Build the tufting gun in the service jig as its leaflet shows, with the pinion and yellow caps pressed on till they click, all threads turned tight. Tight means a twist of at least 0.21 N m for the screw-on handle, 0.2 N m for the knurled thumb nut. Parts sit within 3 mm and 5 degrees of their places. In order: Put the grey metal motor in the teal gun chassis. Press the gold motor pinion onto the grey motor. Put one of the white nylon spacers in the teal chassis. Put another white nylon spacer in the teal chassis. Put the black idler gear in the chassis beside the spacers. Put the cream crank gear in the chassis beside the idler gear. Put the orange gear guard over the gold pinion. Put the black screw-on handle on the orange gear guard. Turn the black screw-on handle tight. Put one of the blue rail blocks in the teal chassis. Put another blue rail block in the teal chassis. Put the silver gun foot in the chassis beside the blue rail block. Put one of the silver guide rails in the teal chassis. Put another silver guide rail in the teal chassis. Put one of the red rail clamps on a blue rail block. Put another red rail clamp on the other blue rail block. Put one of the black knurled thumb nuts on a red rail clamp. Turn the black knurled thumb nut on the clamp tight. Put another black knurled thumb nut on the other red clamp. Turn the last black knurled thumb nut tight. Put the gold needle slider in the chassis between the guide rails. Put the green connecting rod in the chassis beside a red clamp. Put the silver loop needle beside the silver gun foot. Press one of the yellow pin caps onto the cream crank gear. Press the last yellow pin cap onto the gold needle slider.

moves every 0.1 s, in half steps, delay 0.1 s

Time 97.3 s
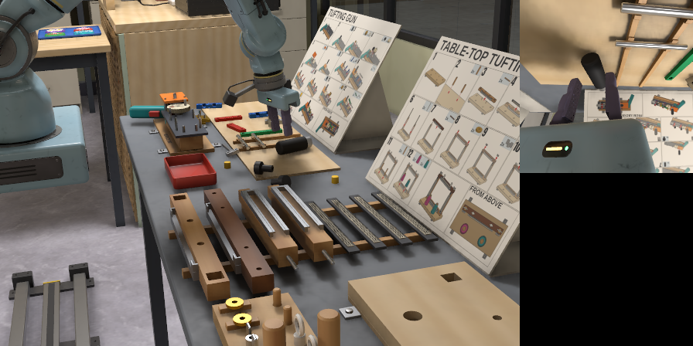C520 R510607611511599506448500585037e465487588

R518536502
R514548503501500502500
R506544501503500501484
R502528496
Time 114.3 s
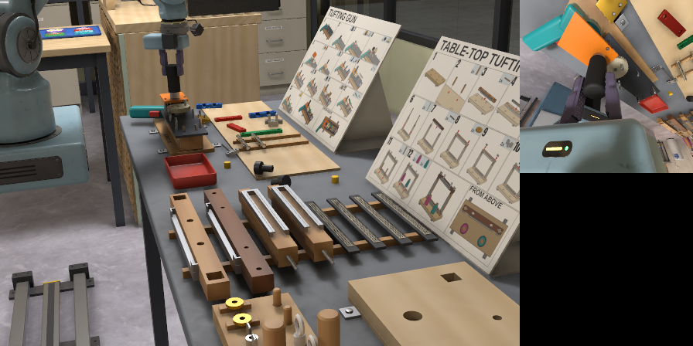C520 R452585668501600500595499470028e411472634

R489502491500610500500e461508521
R492502496500568500500
hold
R498502501500502500500
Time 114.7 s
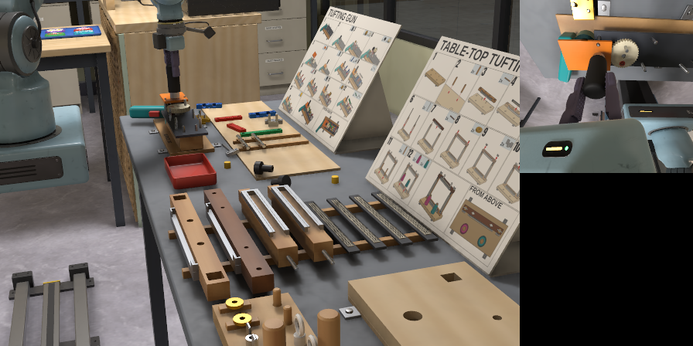C520 R451585666501600499550499413028e404474638

hold
R500502500500498500510
R501502497500498500508
R502502496500492500500e495502503
R504500499500464500500e503502501
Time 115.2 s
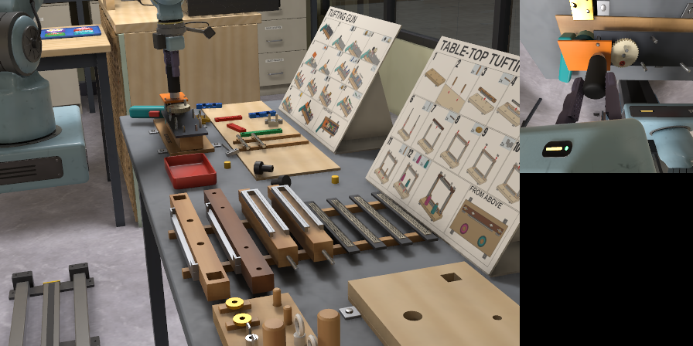C520 R451585665501600499548499412036e403474638

R508500504500432500500
R511500509502414499500
R509500513502398499500
R506500515499388498500
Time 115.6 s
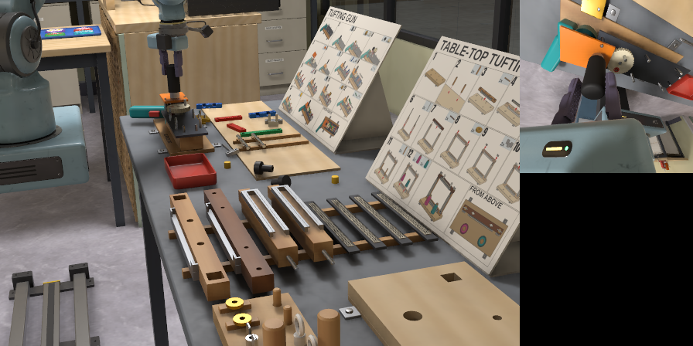C520 R452586666501600500576499434036e407473637

R504500517499384498500
R500500517500380500500
R496500515500382500500
R491500516499382498500
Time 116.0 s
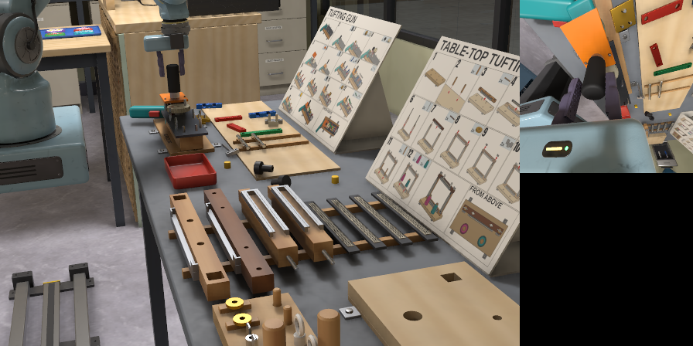C520 R453586670501600501597499525036e415472632

R488498515499380498500
R486498512500384500500
R485500506500382500500
R482500502499382498500e535500476
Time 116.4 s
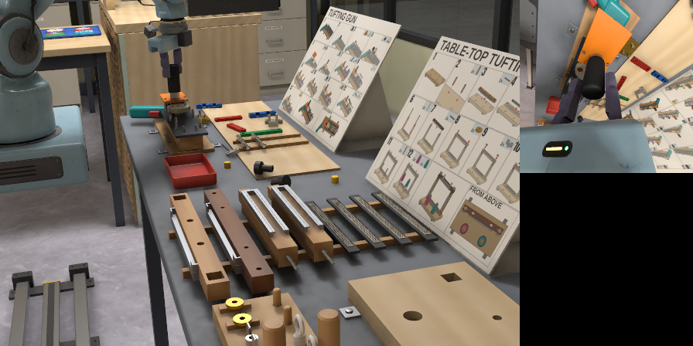C520 R451585673500600501541499591036e422472628

R482500498499384498500e535500476
R484500494500384500500e530502477
R486500493500382500500e529502478
R488500489499382498500e529502475
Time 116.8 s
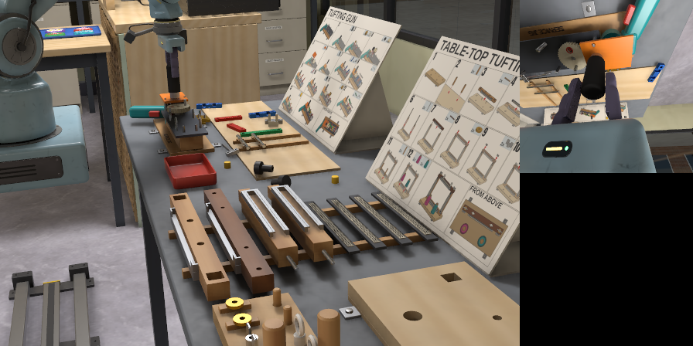C520 R447586672499600501454499589036e429472623

R490502485499384498500e529502475
R493502483500382500500
R498500482500382500500
R500500483499382498500
